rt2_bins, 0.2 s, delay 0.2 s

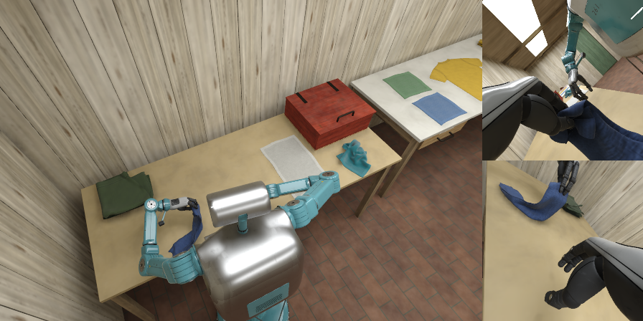R 353 -153 877, 0 12 -99, 75 66 8, 50, tips 15 14 124, 21 79 126, 4 80 126. L 441 109 949, -8 -59 -80, 15 79 -60, 1, tips 15 -36 125, 21 -53 126, 5 -51 126. Base. Camera -370 174 2299, 57 -24 -78, -43 -90 -4

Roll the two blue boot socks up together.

0 128 128 128 128 128 128 122 128 128 128 128 128 128 128 128 128 131 115 111 125 132 128 255 128 128 128 128 128 128 128 128 128 128 128 128
